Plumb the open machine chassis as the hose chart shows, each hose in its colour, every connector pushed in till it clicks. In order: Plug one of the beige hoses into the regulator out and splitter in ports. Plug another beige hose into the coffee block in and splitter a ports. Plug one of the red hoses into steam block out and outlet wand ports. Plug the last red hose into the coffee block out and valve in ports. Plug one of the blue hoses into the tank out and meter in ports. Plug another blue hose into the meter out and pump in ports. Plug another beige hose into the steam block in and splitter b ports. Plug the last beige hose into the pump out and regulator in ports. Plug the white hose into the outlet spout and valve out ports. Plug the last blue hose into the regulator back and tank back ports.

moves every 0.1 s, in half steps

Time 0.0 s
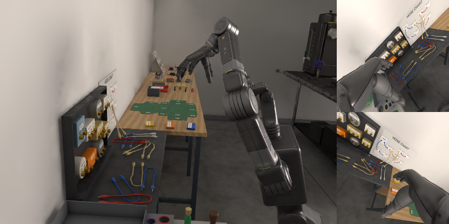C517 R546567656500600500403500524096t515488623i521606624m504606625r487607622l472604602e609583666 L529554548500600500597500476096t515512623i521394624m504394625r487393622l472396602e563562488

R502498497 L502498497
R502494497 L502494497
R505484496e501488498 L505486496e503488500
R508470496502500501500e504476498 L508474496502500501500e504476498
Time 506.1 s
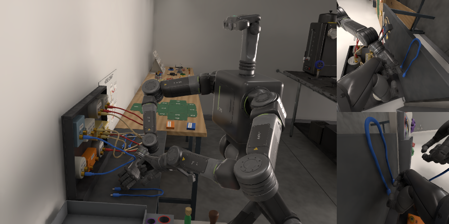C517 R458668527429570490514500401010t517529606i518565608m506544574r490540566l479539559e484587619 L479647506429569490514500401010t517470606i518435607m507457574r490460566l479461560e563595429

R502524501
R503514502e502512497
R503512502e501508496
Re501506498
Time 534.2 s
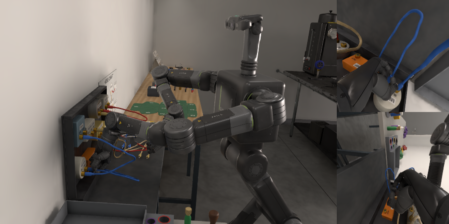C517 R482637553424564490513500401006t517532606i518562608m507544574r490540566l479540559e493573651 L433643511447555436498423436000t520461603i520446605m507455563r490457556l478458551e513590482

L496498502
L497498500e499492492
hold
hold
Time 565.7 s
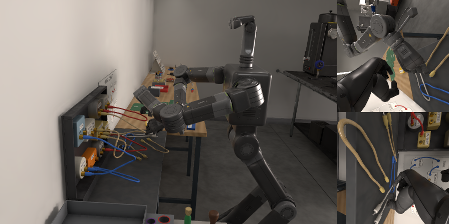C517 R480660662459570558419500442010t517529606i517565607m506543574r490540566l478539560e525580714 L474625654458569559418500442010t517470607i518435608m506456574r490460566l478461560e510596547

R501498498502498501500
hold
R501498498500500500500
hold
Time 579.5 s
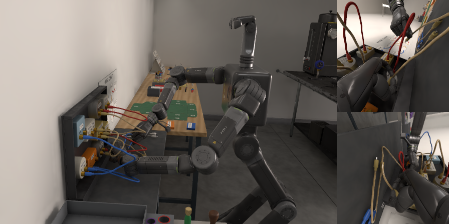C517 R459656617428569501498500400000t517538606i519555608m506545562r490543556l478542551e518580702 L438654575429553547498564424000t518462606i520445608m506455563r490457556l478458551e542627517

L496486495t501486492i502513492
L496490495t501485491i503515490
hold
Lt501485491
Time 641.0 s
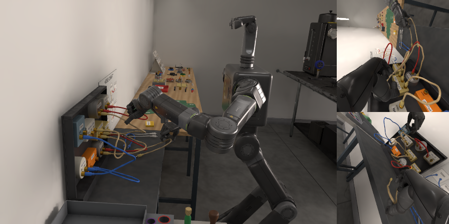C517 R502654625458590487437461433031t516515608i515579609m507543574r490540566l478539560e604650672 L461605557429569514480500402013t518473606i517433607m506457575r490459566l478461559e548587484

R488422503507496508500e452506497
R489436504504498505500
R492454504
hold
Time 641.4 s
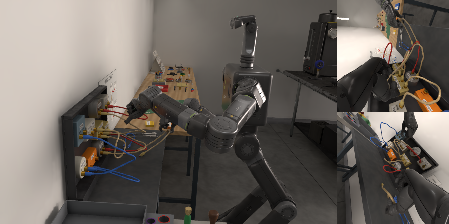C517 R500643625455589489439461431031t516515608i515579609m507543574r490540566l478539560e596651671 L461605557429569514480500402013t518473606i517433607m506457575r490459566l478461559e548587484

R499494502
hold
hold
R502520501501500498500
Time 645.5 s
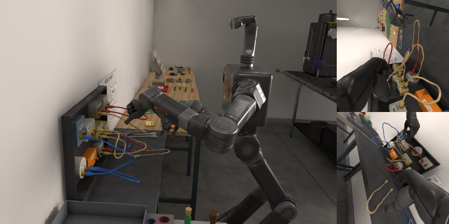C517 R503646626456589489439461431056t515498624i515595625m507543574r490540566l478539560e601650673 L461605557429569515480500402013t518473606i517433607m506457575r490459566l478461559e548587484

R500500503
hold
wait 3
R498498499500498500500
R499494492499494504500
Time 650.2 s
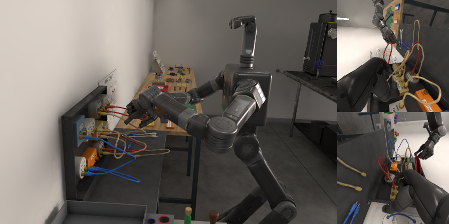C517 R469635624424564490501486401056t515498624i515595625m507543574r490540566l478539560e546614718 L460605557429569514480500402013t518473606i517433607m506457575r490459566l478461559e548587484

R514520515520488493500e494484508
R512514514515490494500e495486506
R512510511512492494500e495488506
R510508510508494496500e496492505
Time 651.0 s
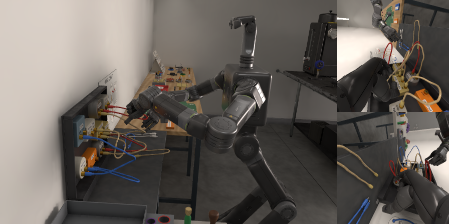C517 R472640628429570492510500401056t515498624i515595625m507543574r490540566l478539560e544610719 L460605557429569514480500402013t518473606i517433607m506457575r490459566l478461559e548587484

R502498501
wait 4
R504498501
hold
hold
hold
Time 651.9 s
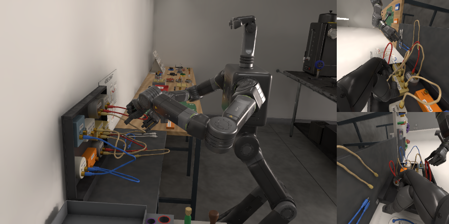C517 R473640628429570492510500401056t515498624i515595625m507543574r490540566l478539560e545610720 L460605557429569514480500402013t518473606i517433607m506457575r490459566l478461559e548587484

R498502499t500505500i500495500 L523500502
R497508498t500508497i500489492 L546502505500498500500t500496499i500504499m500500499r500500499l501500499
R495512496t500511490i500488487 L569514511500492500500t500498500i500502500m500499500l501500500
R495514496t501512483i501489484 L579526524500486500500t500496499i501504499m500500499
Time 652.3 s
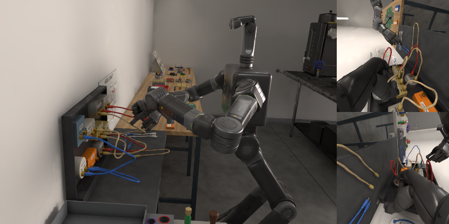C517 R472641627429570492510500401041t515508621i515583618m507543574r490540566l478539560e544611719 L468607558429569513483500402010t518471606i518435607m506457574r490459566l479461559e553586480

R494516495502496501500t501509486i502490490 L577544537498482499500t501491497i502508497m500500497r500500497l500500498
R492518494502494501500t501510492i502490496 L567558550498478499500t500500499i500501500m500500501r500501500l500501500
R489522494499494502500t501511497i501491499 L552568558500474500500t500503501i499497501r500500501l500500501
R489526494499492502500t501511499 L540572564500472500500i499495502m500500502r500500502
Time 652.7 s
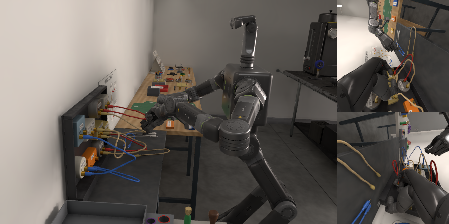C517 R470645626429569490514500401021t517521607i517570608m507543574r490540566l478539560e543611717 L482619567428570501498499400006t518468605i518437607m506457574r490460565l479461559e558589479

R488528493500490500500t501508500i501495500 L527572565500470500500
R486530492500488500500t499497500i500498499l501500499 L520574567500468500500
R488528493500490500500t500500498i501493497m500500498r500501498l501501498 L516572566500468503500
R490528493500490500500t500499500i500498500m499500500r500501500l500501500 L514570568500470503500
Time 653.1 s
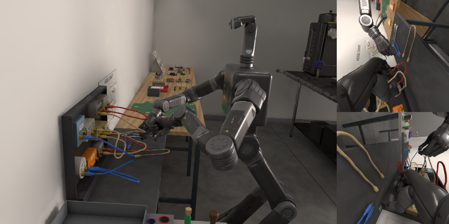C517 R467652624429569485521500402014t517525606i518565607m507543573r490540565l479539559e541611715 L486634580430570486519500402009t518470606i518435608m506457574r490460566l479461560e551609491

R494524495500492500500t501503500r500500501l500500501 L515570571499472502500
R494522495500494500500t500501500i500500501m500500501 L515568571499474502500
R495518496500496500500t500506498i501494498m500500499r500500498l500500498 L512566571500478500500
R497516498t500502500i500501500m500500501r499500500l500500499 L510562570500482500500
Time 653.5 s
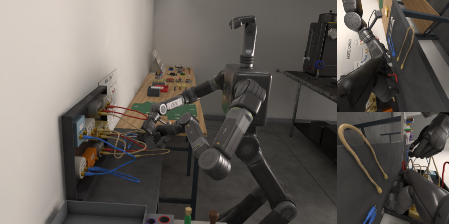C517 R465657622430569482526500403009t517529606i518562607m506543573r490540566l479539559e539612713 L489649594433570473537500407009t518470606i518435608m506457574r490460566l479461560e550629511

R498514499r500500501 L508550560
R498512499r500500501l500500501 L505536546499496502500
R500506497 L502518524
L501506508
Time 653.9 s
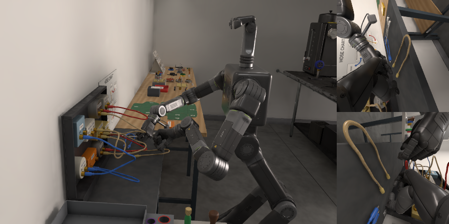C517 R465660622430569482526500403009t517529606i518565607m506543575r490540566l478539559e539613712 L490657604435569470542499409009t518470606i518435608m506457574r490460566l479461560e551636522

hold
hold
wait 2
R501498498 L501498496
R500498497 L499498494
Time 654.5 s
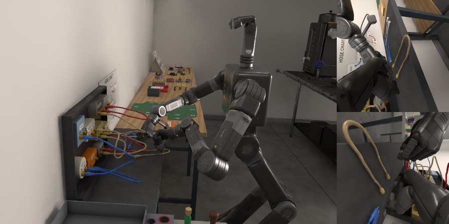C517 R465660622430569482526500403010t517529606i518565607m506543575r490540566l478539559e539613712 L490657604434569470541499409009t518470606i518435608m506457574r490460566l479461560e551636522

hold
hold
hold
R496518499500498500500
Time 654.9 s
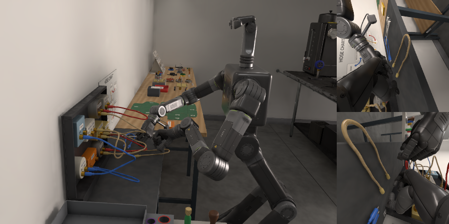C517 R465660622430569482526500403010t517529606i518565607m506543575r490540566l478539559e539613712 L490657603434569470541499409009t518470606i518435608m506457574r490460566l479461560e551636522

R491536498500496500500
R494544498
R497540500500496500500
R500532500
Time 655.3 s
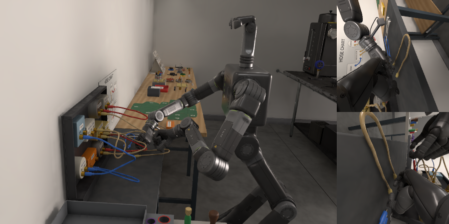C517 R463669622431570480529500404010t517529606i518565607m506543575r490540566l478539559e539616709 L490657603434569470541499409009t518470606i518435608m506457574r490460566l479461560e551636522

R500522500
R503516500
R503510500
R503506500
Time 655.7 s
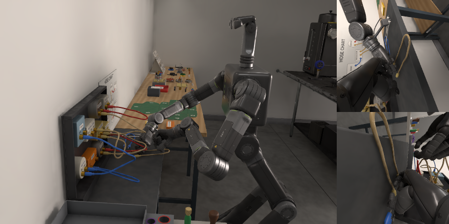C517 R463671622431569479529500404009t517530606i518565607m506543575r490540566l478539559e539617708 L490657603434569470541500409009t518470606i518435608m506457574r490460566l479461560e551636522

hold
Rt501500501i500500501
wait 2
Rt501505501i501495501
Rt501505500
hold
R500508503i500495500
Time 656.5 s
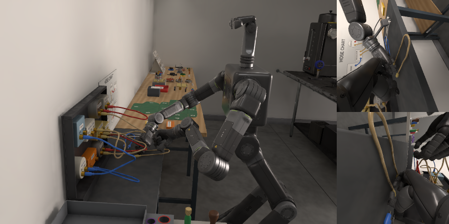C517 R463671621431569479529500404003t518534606i518562608m506543575r490540566l478539559e539617708 L490657603434569470541500409009t518470606i518435608m506457574r490460566l479461560e551636522

Rt500501500i500495500
Rt500501500i501495500
Rt500502500i501495500
Rt500503500i501495500
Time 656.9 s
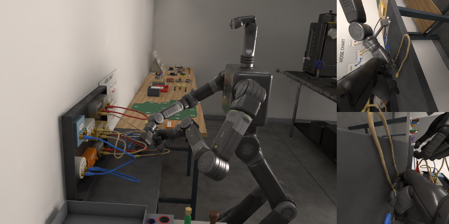C517 R463671621431569479529500404000t517535606i518558608m506543574r490540566l478539559e539617708 L490657603434569470541500409009t518470606i518435608m506457574r490460566l479461560e551636522

Ri500495500
Rt500501499i500497499m500500499
Rt501508495i502491495m500500497r500500497l501500498
Rt502513492i503486491m500500497
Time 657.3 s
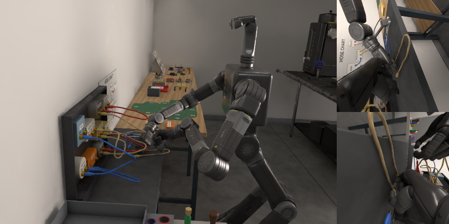C517 R463671621431569479529500404000t517536606i519556608m506543574r490540566l478539559e539617708 L490657603434569470541500409009t518470606i518435608m506457574r490460566l479461560e551636522

R500498510500502500500t502514492i503485491m500500497r500500497l501500497
R497480520500506500500m500500497r500500497
R493468532500512500500t502514492m500500497r500500497l501500498 L492498504
R489468544500522500500t501511494i502488493m500500497r500500497l500500498 L477496511
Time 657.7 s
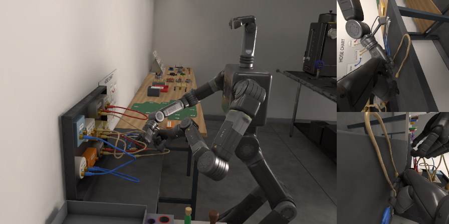C517 R462668625430569482524500403000t518537606i519556608m506543569r490540561l479539556e540615711 L489657604434569470541499409009t518470606i518435608m506457574r490460566l479461560e550636522

R491480553501530498500t500507497i501492496m500500497r500500497l500500498 L457494518500496500500
R490490554500532500500m500500497l500500498 L439494525501490498500
R490494554500528500500m500500497r500501497l500501498 L429496529501486498500
R491498553500520500500l500501498 L426502530502484501500
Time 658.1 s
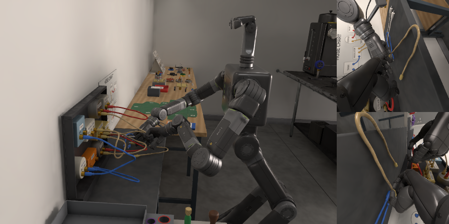C517 R460666637428570497504500400000t517536606i518556609m506543565r490540558l479540553e546616716 L478657608437570466547499412009t518470606i518435608m506457574r490460566l479461560e544635531

R493498540500510500500m500501498 L436508522502488501500e468492546
L452516514502494501500
Rm500501499r499501499l500501499 L472514507
R502496497502500501500 L490508500
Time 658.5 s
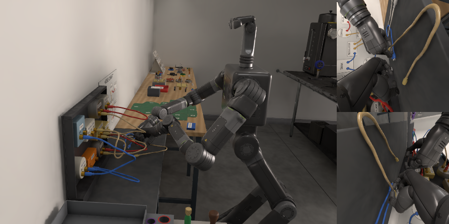C517 R459666642428570500500499400000t517536606i518556609m506544563r490541557l478541552e547615718 L467660612439570463552500415009t518470606i518435608m506457574r490460566l479461560e539634538

R501496498 L500500497500500500500
R501498498r500502499
hold
hold
hold
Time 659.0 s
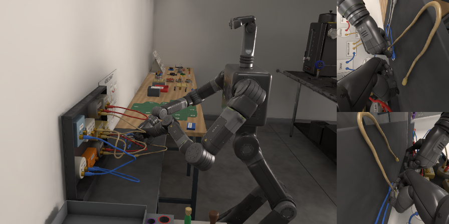C517 R459666642428570500499500400000t517536606i518556609m506545563r490543556l478541551e547615717 L467660612439570463552500415009t518470606i518435608m506457574r490460566l479461560e539634538

L502518491500496500500
L502536484500492503500
L502544487500490503500
L503540492500488500500
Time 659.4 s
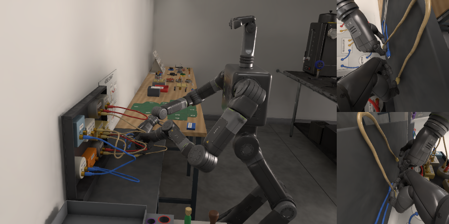C517 R459666642428570500499500400000t517536606i518556609m506545563r490543555l478541551e547615717 L467667610440569459557500418009t518470606i518435608m506457574r490460566l479461560e542636538

L502530497500490500500
L501522498
L501516498500498500500
L501512498
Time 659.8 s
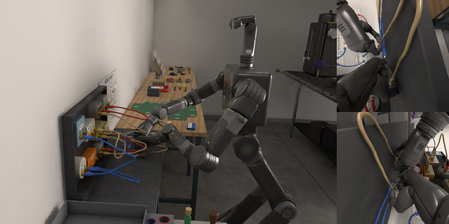C517 R459665642428570500499500400000t517536606i518556609m506545563r490543555l478541551e547615717 L467671610442569457560500420009t517470606i518435607m506457574r490460566l479461560e544638541

Lt500501501
L504510498500500500500
Lt501501501
hold
L502510497i500500501
Lt501496501i500504501
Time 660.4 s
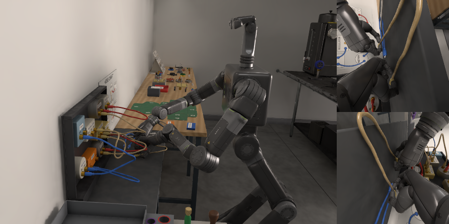C517 R459665642428570500499500400000t517536606i518556609m506545563r490543555l478541551e547615717 L467671610442569457560501420009t516470606i518436607m506457574r490460566l479461560e544638541

hold
Li500504501
Lt501497500i501505500
hold
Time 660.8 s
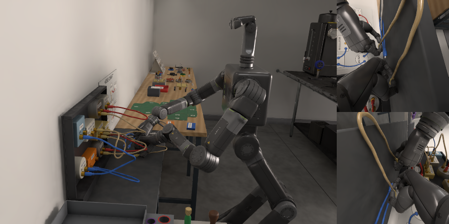C517 R459666642428570500499500400000t517536606i518556609m506545563r490543556l478541551e547615717 L467671610441569458560502420004t517466606i518438608m506457574r490460566l479461560e544638541

Li501505500
Lt501498500i501505500
hold
Lt501498500i501505500
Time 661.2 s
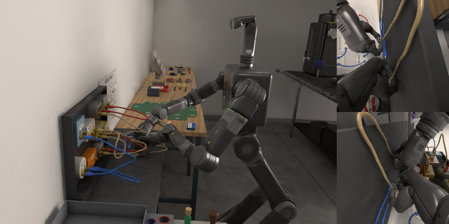C517 R459666642428570500499500400000t517536606i518556609m506545563r490543555l478541551e547615717 L467671610441569458560502420000t517464606i518441608m506457574r490460566l479461560e544638541

hold
Lt500498500i500505500
Lt501500499i500502499
Lt501494496i501507496m500500498r500500498l500500498
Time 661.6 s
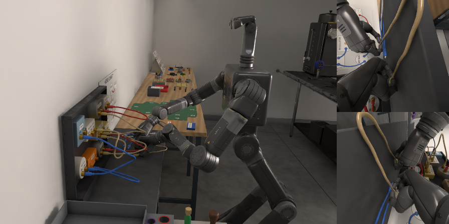C517 R459666642428570500499500400000t517536606i518556609m506545563r490543556l478541551e547615717 L467671610441569458560502420000t517463606i518442607m506457574r490460566l479461560e544638541

Lt502489493i502512493m500500497r500500497
R501490498 L505496494t502487493i503514493m500500497r500500497l501500497
R501478498 L506468495m500500497r500500497
R506464499 L505438496498510499500i503514492m500500497r500500497l501499498
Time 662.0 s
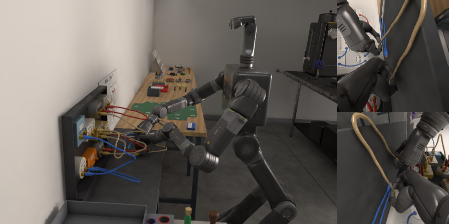C517 R459663642428570500500500400000t517536606i518556609m506545563r490543556l478541551e547615718 L467667610442569457559500420000t517463606i519443608m506457570r490460562l479461556e544638541

R511454498 L508422499500524500500t501490494i502511494m500500497r500500497l500500498e474472461
R521446498 L515426496500532500500t501494497i501507497m500500497r500500497l500500498e472466447
R531440498500502500500 L521434495500536500500t501493496i501508496m500500497r500500497l500500498
R541442498 L525444496498538499500t501491495i502509495m500500497l500499498
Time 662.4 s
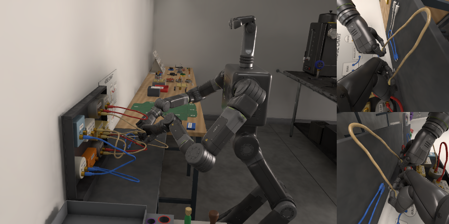C517 R464652642428570501499500400000t517536606i518556609m506545563r490543556l478541551e549612721 L470653610434569472539500408000t517463606i519444608m506457566r490460559l479460554e539632531

R548446499 L528450496498538499500t501489494i502510494m500500497r500499498l500499498
R554452498 L532456497501536498500t502488493i503512493m500499498l500499498
R558456498500502500500 L538464496501536498500t502486492i503513492m500499498
R561460498 L546470495500536500500t502485491i503514491m500499499r499499499l500499499
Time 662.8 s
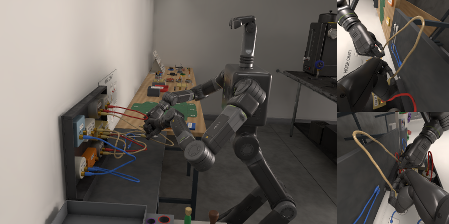C517 R475642642428569501498500400000t517537606i519555608m506545563r490543556l478541551e554610726 L477645610429570490514499401000t518462605i519445607m506456563r490459557l478459551e537625520

R566464499 L553478492500538500500m500499499
R563470499 L559480491500538500500r499499499
R557476500 L566478489500536497500t502486492r500498499
R548482499 L554472488500528497500
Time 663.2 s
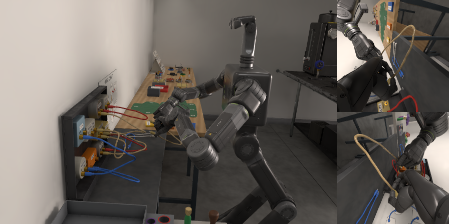C517 R487637642428569501498500400000t517537606i519555608m506544563r490543555l478541551e560607731 L489640609429570508488499401000t518462605i519445607m506455563r490457556l478458551e538617509

R538486499 L528464486500516500500
R526490499 L506466489500506500500
L498480493t501490494i502510494
R503498500 Lt501494497i501506497
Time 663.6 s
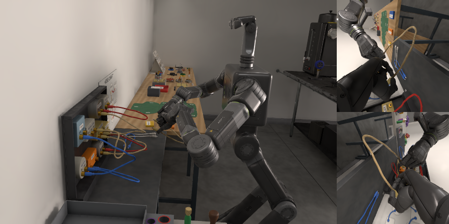C517 R491635642428569501498500400000t517537606i519555608m506544563r490543556l478541551e563606733 L491635608429570511483499401000t518462605i520445608m506455563r490457556l478458551e537612505

hold
hold
hold
hold
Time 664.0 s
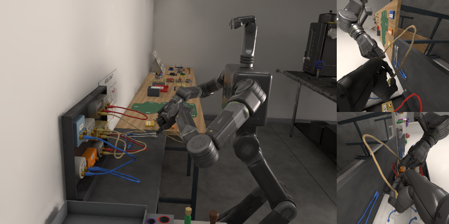C517 R492635642428570501498500400000t517537606i519555608m506544563r490543556l478541551e563606733 L491635608429570511483499401000t518463606i519444608m506455563r490457556l478458551e537612505

B500507500
B500519500
B500532500
L501500486 B500542499
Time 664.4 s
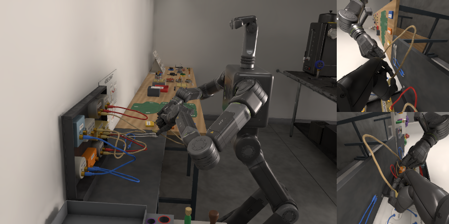C517 R491636634428570501498499400000t517537606i519555608m506544563r490543556l478541551e562607725 L491635599429570511484499401000t518463606i519444608m506455563r490457556l478458551e537612497

B501551499
B501556499
R499500502501502498500 B501557500
B501556500
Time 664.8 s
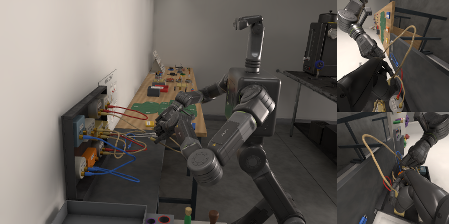C517 R490635608429570502497500400000t517537606i519555608m506544563r490543556l478541551e562607701 L490635573429570511483499401000t518463606i519444608m506455563r490457556l478458551e536612473

R501500506500500500500 B500552500
B500545499
R502498501 B500535499
B501524500
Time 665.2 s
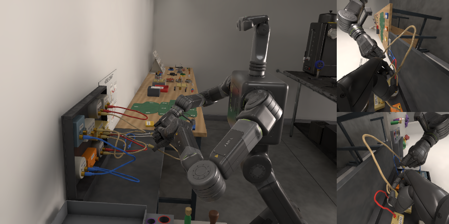C517 R490635589428570503497501400000t517537606i519555608m506544563r490543556l478541551e561606681 L489635554429570512483499401000t518463606i519444608m506455563r490457556l478458551e535612453

B500511500
hold
hold
hold
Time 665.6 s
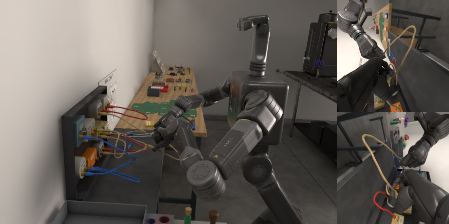C517 R490636590428570502497500400000t517537606i519555608m506544563r490543555l478541551e562606679 L489635555429570511483499401000t518463606i519444608m506455563r490457556l478458551e534613451

hold
hold
hold
R501498498
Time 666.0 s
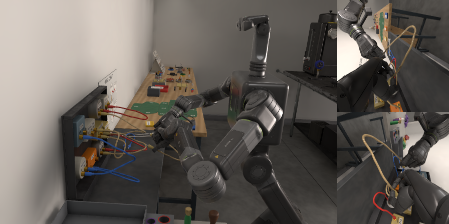C517 R490635588428570502497500400000t517537606i519555608m506544563r490543556l478541551e561606678 L489635554429570511483499401000t518463606i519444608m506455563r490457556l478458551e535612451

hold
hold
hold
R503486482 L505484484
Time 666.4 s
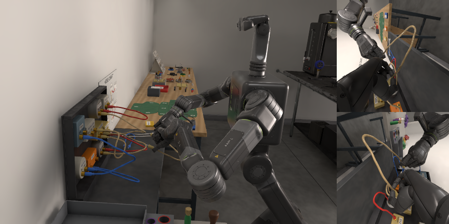C517 R490635589428570502497500400000t517537606i519555608m506544563r490543556l478541551e561606678 L489635554429570511483499401000t518463606i519444608m506455563r490457556l478458551e535612451

R506472462504500498500 L509470464
R502462440511500496500 L510454443500498500500
R495460426518500493500 L507444430500496500500
R488454416522500491500 L500436423499494502500
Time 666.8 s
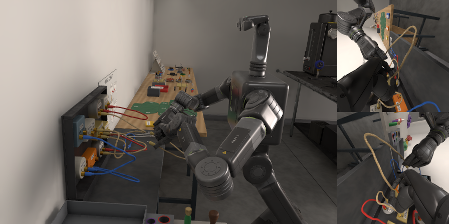C517 R489628576431572508497508400000t517537606i519555608m506544563r490543556l478541551e548611669 L491626542429570510485499401000t518463606i519444608m506455563r490457556l478458551e538605442

R479450415523502489500 L491434421497492500500
R468452416522502491500t501508496i502492495 L480434423497490500500
R457456423522502491500t501507496 L469438427498490499500
R442460430520502490500 L456442435498490499500
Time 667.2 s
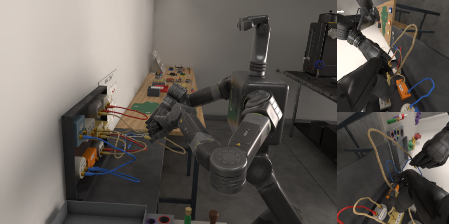C517 R482619559436574521497525403000t518537606i520555608m506544563r490543555l478541551e525608645 L486612526428570504492498400000t518463606i519444608m506455563r490457556l478458551e545592431

R432466437519502491500t501508496 L446446442497490500500
R423472443519502491500t501510495i501490494 L435454450497490500500
R418478449519502491500t501511494i501489493 L429460455497490500500
R412484455518502493500t501513493i502487492 L424468461497492500500
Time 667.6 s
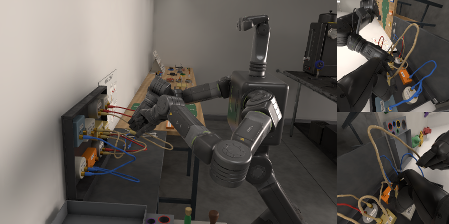C517 R468614549441575531497537407000t518537606i520555608m506544563r490543555l478541551e512597625 L474605516428570499498496400000t518463606i519444608m506455563r490457556l478458551e545586429

R408494459519502494500t502514492i502486491 L423474466497494500500
R408504467519502494500t502515491i501485490 L424486471499494502500
R413512473516502495500e487450420 L425494480499494502500
R428516484512502497500e492450440 L438500486
